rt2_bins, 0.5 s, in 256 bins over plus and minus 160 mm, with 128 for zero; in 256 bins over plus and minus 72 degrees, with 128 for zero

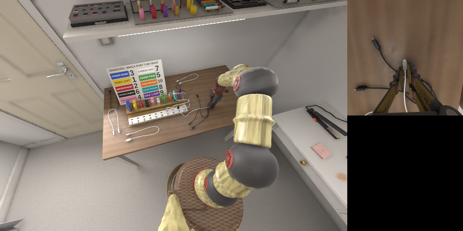R 615 -119 22, 0 0 -100, -96 -28 0, 11. Base. Camera 45 190 826, 51 0 -86, 1 -100 0

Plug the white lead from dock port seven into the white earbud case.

0 128 130 136 128 128 124 255 128 128 128
